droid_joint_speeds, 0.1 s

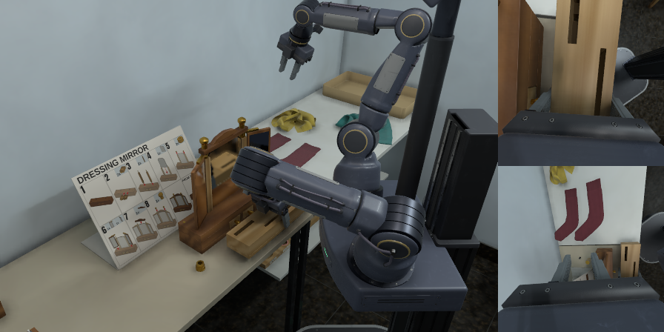R joints 23 -23 -5 103 -29 73 105, 254 -475 432, 19 -28 -94, -70 63 -33, 38. L joints -19 79 36 92 -56 42 -44, 302 -193 42, -20 -24 -95, -76 65 0, 90. Torso joints 579. Base. Camera 398 975 983, -1 -84 -54, -100 1 0

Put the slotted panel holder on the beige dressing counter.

[0.00, 0.00, 0.00, 0.00, 0.00, 0.00, 0.00, 0.65, 0.42, -0.13, 0.02, 0.06, 0.05, 0.12, -0.45, 0.27, 0.000, 0.000, 0.000, 0.00]
